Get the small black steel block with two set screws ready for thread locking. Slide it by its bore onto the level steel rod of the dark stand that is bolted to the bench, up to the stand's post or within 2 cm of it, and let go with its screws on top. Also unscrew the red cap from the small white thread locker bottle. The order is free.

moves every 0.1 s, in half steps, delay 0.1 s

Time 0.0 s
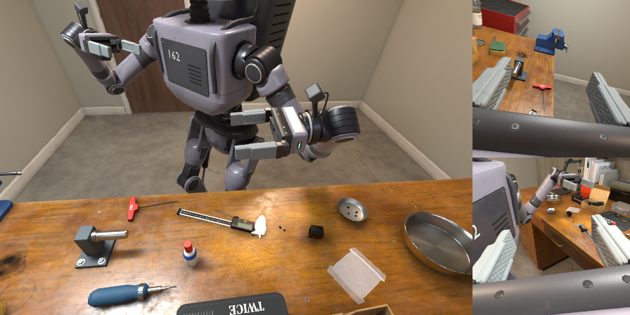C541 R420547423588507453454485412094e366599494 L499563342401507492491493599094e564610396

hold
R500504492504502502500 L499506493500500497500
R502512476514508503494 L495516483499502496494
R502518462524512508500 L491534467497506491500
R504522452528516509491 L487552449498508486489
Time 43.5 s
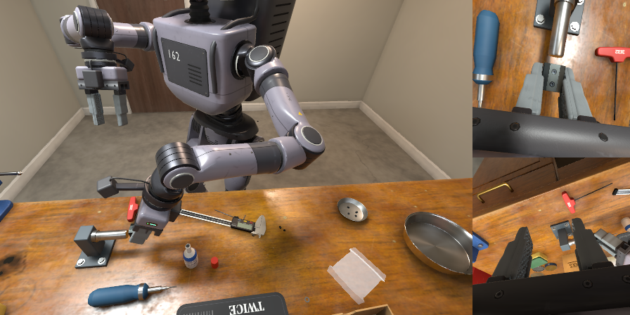C541 R422575370500594465600497492050e380539445 L449611316450587496493500600023e538577352

hold
hold
hold
L497498500
L494500500501500501500
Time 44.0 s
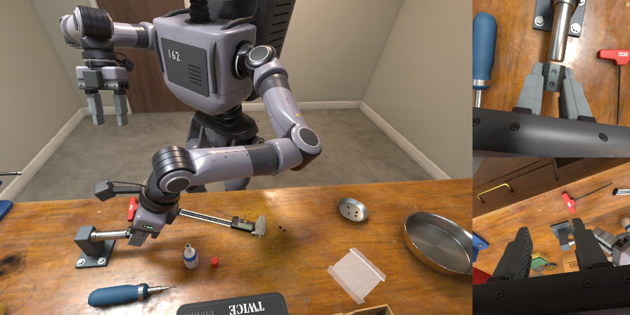C541 R422575370500594465600497492050e380539445 L448612316451587496493501600023e537578352

L493500501
L493500501
L494500500
L496502498
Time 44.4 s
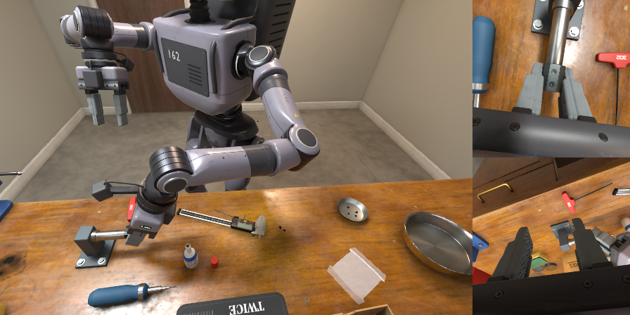C541 R422575370500594465600497492050e380539445 L447612316450587496493500600023e536578352

L494502500
L493502498
L493500498
L493498498
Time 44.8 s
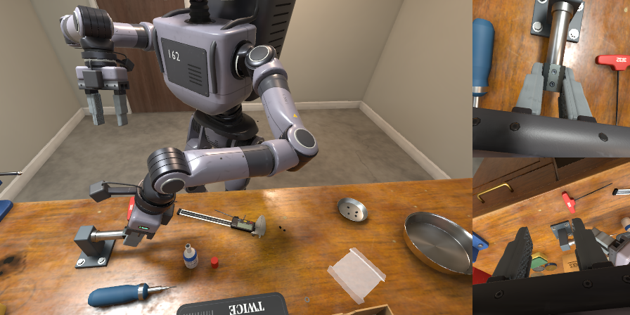C541 R422575370500594465600497492050e380539445 L445612316450587496493500600023e535578352

L494498500
hold
hold
hold
L487498498
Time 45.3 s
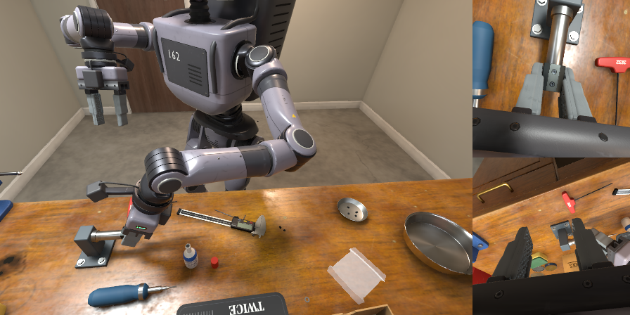C541 R422575370500594465600497492050e380539445 L445612316450587496493500600023e534578351

L476498498
L465498498
L460498496
L456498497
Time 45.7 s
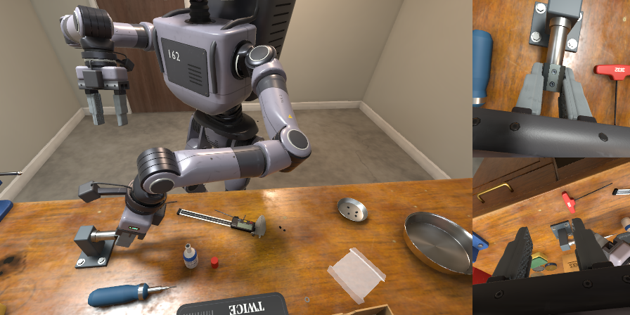C541 R422575370499594465600497492050e380539445 L441612315450587496493500600023e530579351

L459498497
L468498498
L477500499500500500532
L487500501
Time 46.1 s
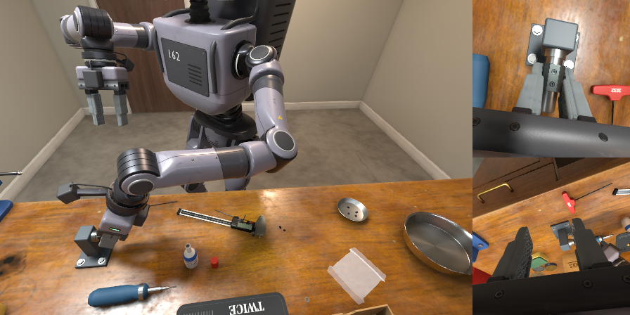C541 R422575370500594465600497492050e380539445 L433612315450587496492500600023e523579350

hold
L499500501
hold
hold
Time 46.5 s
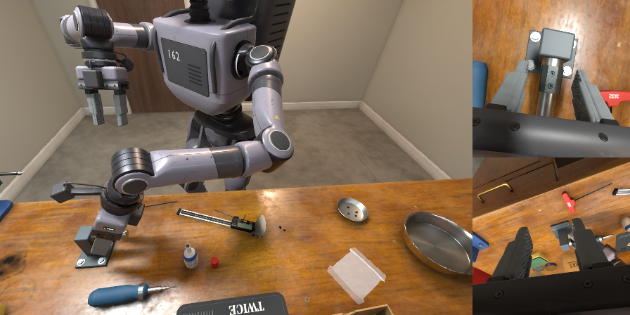C541 R422575370500594465600497492050e380539445 L431612315450587496492500600055e521579350

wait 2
L506480500
L513458502500500500503
L527432511
L540420522500500500514
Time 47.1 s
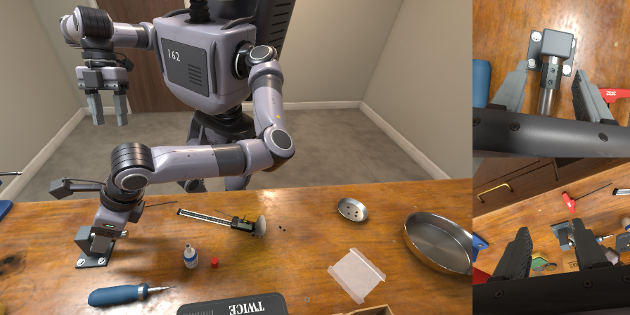C541 R422575370500594465600497492050e380539445 L432608315450587496492500600055e522577350

L558424536
L572442547500500500508
L575456550
L565466546501502499503
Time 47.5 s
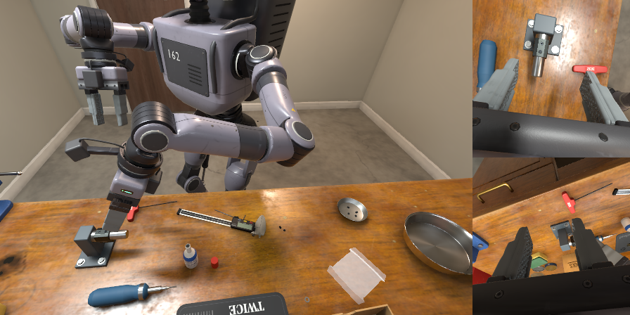C541 R422575370500594465600497492050e380539445 L444593321450586495492501600077e534572350

L549476537
L530484523
L514492512
L506498503
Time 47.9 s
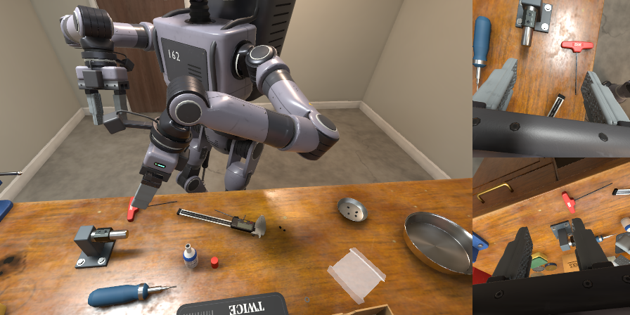C541 R422575370500594465600497492050e380539445 L455587329450587496493501600080e544569352

hold
hold
hold
hold
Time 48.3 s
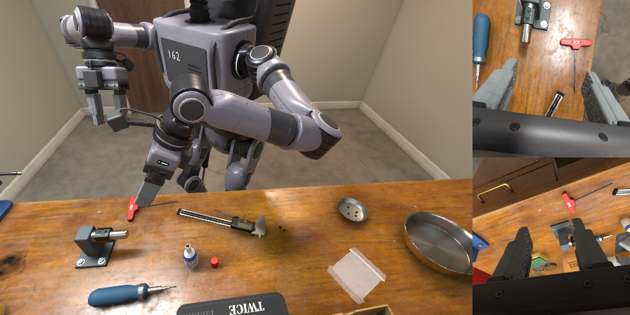C541 R422575370500594465600497492050e380539445 L456587329450587496493500600080e545569352

hold
hold
hold
hold
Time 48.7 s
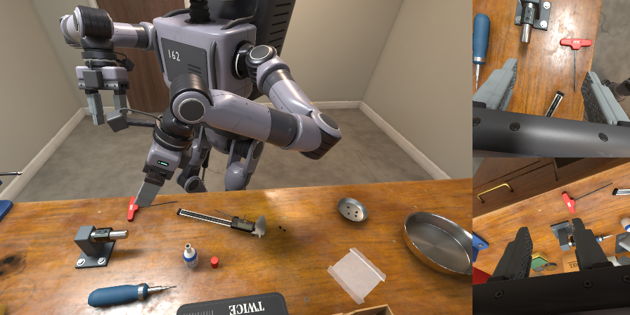C541 R422575370500594465600497492050e380539445 L455587329450587496493500600080e545569352

done
